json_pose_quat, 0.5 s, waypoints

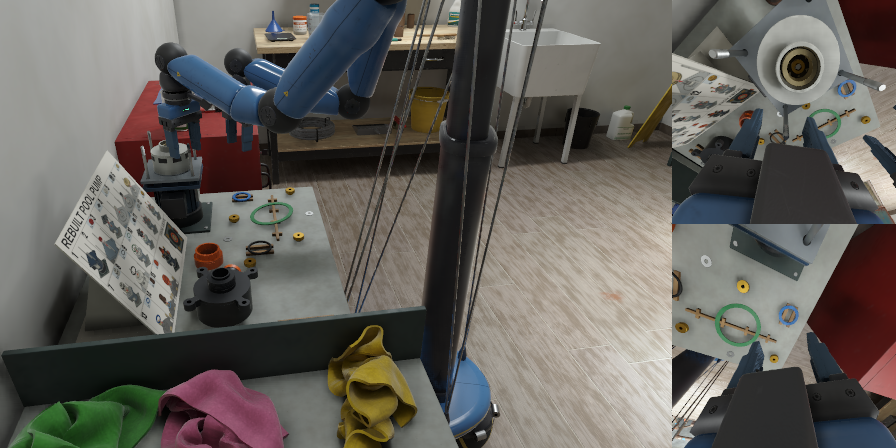R 489 -175 193, 8 2 -100, 78 -63 5, 63. L 577 -7 235, 0 -1 -100, -47 -88 1, 59. Base. Camera 49 1148 724, 10 -86 -50, -99 -12 1
{"right": {"position": [0.489, -0.175, 0.193], "rotation": [0.009, 0.901, 0.433, 0.038], "gripper": 0.063}, "left": {"position": [0.577, -0.007, 0.235], "rotation": [0.003, 0.970, -0.242, 0.001], "gripper": 0.059}, "base": [0.000, 0.000, 0.000]}

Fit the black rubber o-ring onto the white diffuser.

{"left": {"position": [0.446, 0.072, 0.125], "rotation": [0.003, 0.970, -0.241, -0.002]}}
